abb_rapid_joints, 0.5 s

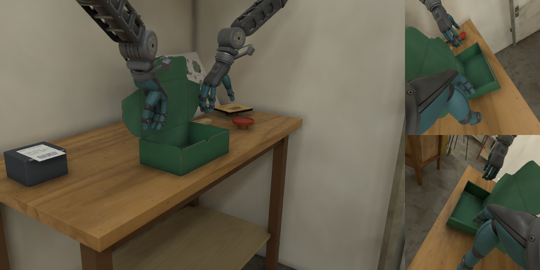R joints -43 57 -50 124 -6 -33 -6, -10 -174 147, -5 -21 -98, 20 96 -22, 96, tips 15 -12 123, 21 101 126, 4 106 125, -12 107 122. L joints -49 52 -46 124 -16 -35 -6, -8 165 147, 3 25 -97, -22 95 24, 45, tips 14 -16 124, 21 -76 125, 4 -77 126, -13 -77 121. Torso joints 736. Base. Camera -665 870 419, 55 -78 -30, -82 -57 1
T_ROB_R: MoveAbsJ [-42.7,57.3,-50.4,124.0,-5.5,-33.4,-6.1], vmax, fine, tool0;
T_ROB_R: g_MoveTo 96.0;
T_ROB_R: Set_thumb [15.0,-12.2,123.0];
T_ROB_R: Set_index [21.1,101.0,125.7];
T_ROB_R: Set_middle [4.1,106.0,125.3];
T_ROB_R: Set_ring [-12.4,107.1,121.7];
T_ROB_L: MoveAbsJ [-48.8,51.8,-46.3,123.5,-15.6,-35.0,-6.0], vmax, fine, tool0;
T_ROB_L: g_MoveTo 45.4;
T_ROB_L: Set_thumb [14.4,-16.3,124.2];
T_ROB_L: Set_index [20.9,-76.3,125.5];
T_ROB_L: Set_middle [3.9,-76.9,125.6];
T_ROB_L: Set_ring [-12.6,-77.1,121.3];
Set_torso [736.3];
Set_base [0.0,0.0,0.0];

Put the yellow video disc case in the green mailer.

T_ROB_R: MoveAbsJ [-45.4,66.2,-41.2,124.3,4.7,-28.6,7.0], vmax, fine, tool0;
T_ROB_R: Set_thumb [15.0,-12.5,123.1];
T_ROB_R: Set_index [21.2,104.7,124.2];
T_ROB_R: Set_middle [4.2,106.2,126.0];
T_ROB_R: Set_ring [-12.4,106.6,121.2];
T_ROB_L: MoveAbsJ [-48.7,51.7,-46.4,123.4,-15.6,-34.9,-6.1], vmax, fine, tool0;
T_ROB_L: g_MoveTo 45.5;
T_ROB_L: Set_thumb [14.5,-16.3,124.2];
T_ROB_L: Set_index [21.0,-77.1,125.2];
T_ROB_L: Set_middle [3.9,-77.1,125.6];
T_ROB_L: Set_ring [-12.5,-76.5,121.8];
Set_base [0.1,0.0,0.0];
